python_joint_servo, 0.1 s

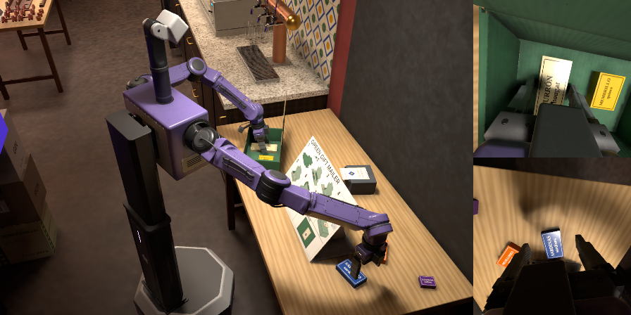R joints 128 91 27 44 -46 -86 75, 282 -799 111, 0 0 -100, -99 16 0, 90. L joints 93 8 48 72 -64 -42 23, 569 8 24, 18 -21 -96, -74 -67 0, 69. Torso joints 809. Base. Camera -570 -1200 1279, 48 61 -62, 77 -64 -3
right.servo_j([2.226, 1.580, 0.476, 0.761, -0.806, -1.510, 1.305])
right.gripper.move(0.090)
left.servo_j([1.629, 0.131, 0.838, 1.264, -1.123, -0.737, 0.400])
left.gripper.move(0.069)
torso.move(0.809)
base.move(0.000, 0.000, 0.000)

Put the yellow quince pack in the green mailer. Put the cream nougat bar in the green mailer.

right.servo_j([2.227, 1.581, 0.477, 0.762, -0.807, -1.510, 1.306])
left.servo_j([1.630, 0.132, 0.838, 1.264, -1.121, -0.739, 0.399])
